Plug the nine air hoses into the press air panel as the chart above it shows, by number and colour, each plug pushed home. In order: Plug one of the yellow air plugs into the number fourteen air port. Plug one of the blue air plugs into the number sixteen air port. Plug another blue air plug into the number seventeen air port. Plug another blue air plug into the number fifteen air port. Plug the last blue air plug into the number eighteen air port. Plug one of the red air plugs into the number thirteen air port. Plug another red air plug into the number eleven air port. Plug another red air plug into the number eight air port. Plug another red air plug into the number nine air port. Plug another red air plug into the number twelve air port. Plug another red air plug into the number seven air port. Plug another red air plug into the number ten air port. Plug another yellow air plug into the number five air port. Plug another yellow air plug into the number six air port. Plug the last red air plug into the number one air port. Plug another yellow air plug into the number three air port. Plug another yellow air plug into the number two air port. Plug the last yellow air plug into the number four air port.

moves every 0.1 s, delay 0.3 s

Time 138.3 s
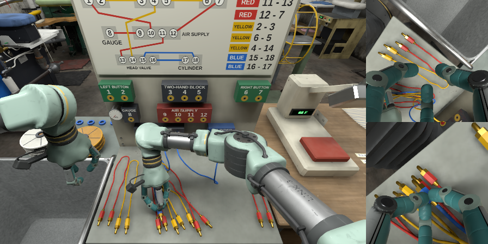C540 R483649316511587453457547577003t500495643i511504645m489503646e538584316 L429610322488599505407487535027t500521647i519489647m481489647e375560287 E500540

R556475527521435515500t500505497i486494492m514495492e560508493
R556478528522435510500t500506496i484493490m516494490e557513488
R555482530522435505500t500504498i487494493m513495493e553517484
R554485531522436500500e550524479
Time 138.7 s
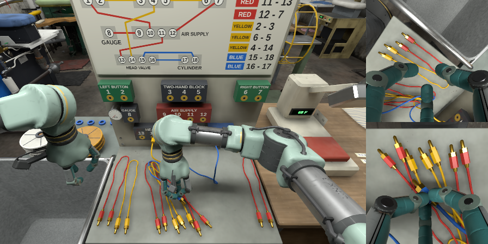C540 R499641324508598479410516540003t500495643i511504645m489503646e559583318 L429610322488599505407487535027t500521647i519489647m481489647e374559287 E500540

R554488534523436495500t500505497i485493491m516495491e546530474
R554490535523438491500t500504498i486494492m515495492e542537469
R551492535522442488500t500506496i485493490m517494490e536540466
R548495533521447485500t500507496i483492489m519493489e530541464
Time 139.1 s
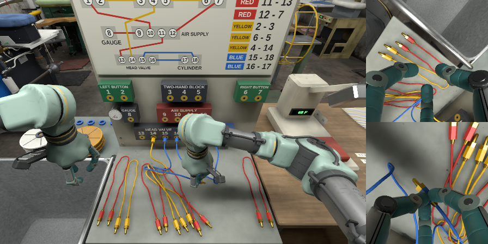C540 R515636334506599508403508476003t500495643i510504645m489503646e577588314 L429610322488599505407487535027t500521647i519489647m481489647e374560287 E500540

R546497533520451483500t500508495i482491488m520493487e528536464
R545499534520452480500e534519469
R545501537520453478500t500508496i482490488m520493487e543499474
R540503540519459479500e541489481
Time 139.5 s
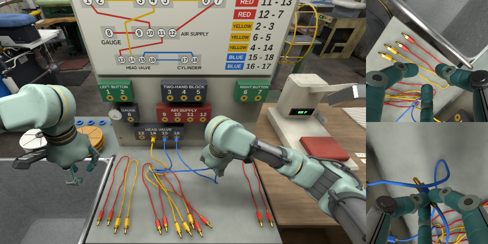C540 R530633346504594534436528429002t500496643i510505645m488502646e589599304 L429610322488599505407487535027t500521647i519489647m481489647e374560287 E500540

R533504541516466482500
R522504537511478488500
R512504531507487493500
R505503521
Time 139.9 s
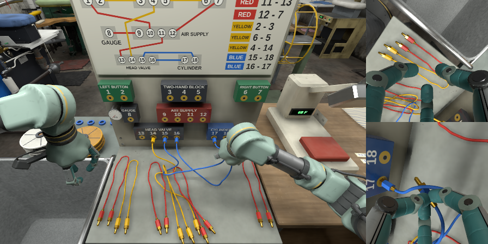C540 R543634358502585553482553417002t500497642i510505645m488502646e600602296 L429610322488599505407487535027t500521647i519489647m481489647e374560287 E500540

hold
hold
hold
hold
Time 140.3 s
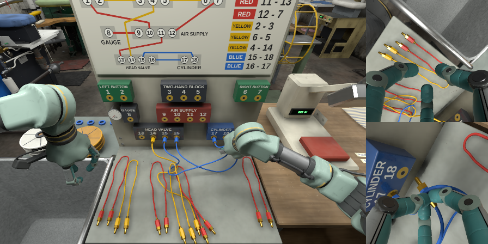C540 R547636368501580560499560420001t500497642i510505645m488502646e604600294 L428609322488599505407487535027t500521647i519489647m481489647e374559287 E500540

R501499500501489500500
R501499503502480500500
R502499506503478500500
R501499509502483500500
R501499511501490500500
